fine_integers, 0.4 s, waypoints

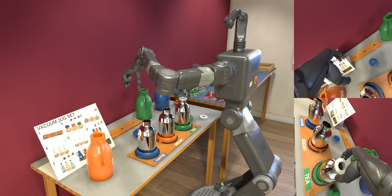R 365 -58 229, 0 0 -100, 71 71 0, 62, tips 15 6 125, 24 83 125, 6 84 126, -10 42 58, -22 41 52. L 481 340 402, 1 -1 -100, -100 0 -1, 67, tips 15 -6 124, 24 -88 125, 6 -88 125, -10 -41 66, -22 -39 60. Base. Camera -417 1425 811, 56 -76 -33, -81 -59 -2
36453,-5844,22904,-12019,-28990,-21,6218,1549,621,12460,2407,8324,12548,609,8354,12561,-986,4248,5760,-2182,4124,5248,48148,33994,40207,22208,-22211,130,6684,1481,-581,12437,2420,-8774,12513,649,-8755,12539,-978,-4051,6615,-2152,-3876,5977,0,0,0

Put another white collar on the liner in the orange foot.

36445,-5852,22929,-12020,-28992,-19,7400,1565,183,12455,2405,9080,12537,607,9127,12547,-972,4069,6451,-2133,3926,5796,48132,33991,40215,22212,-22215,124,6676,1481,-609,12438,2418,-8792,12512,645,-8753,12539,-984,-4060,6539,-2135,-3875,5981,-3,10,2
